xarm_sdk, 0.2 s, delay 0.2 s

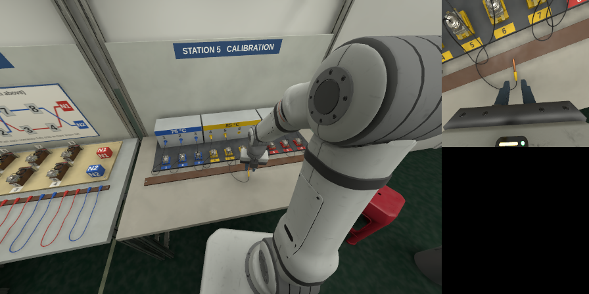R 422 56 63, 9 0 -100, -1 -100 0, 24. Base. Head 5 46. Camera 4 157 637, 69 6 -72, 9 -100 0
arm.set_servo_cartesian([422.0, 55.5, 63.4, -179.9, -5.0, -0.4])
arm.set_gripper_position(183)
base.move(0.0, 0.0, 0.0)
head.move(5.1, 46.3)

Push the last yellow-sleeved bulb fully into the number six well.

arm.set_servo_cartesian([425.5, 54.8, 42.5, -179.9, -11.8, 0.7])
arm.set_gripper_position(129)
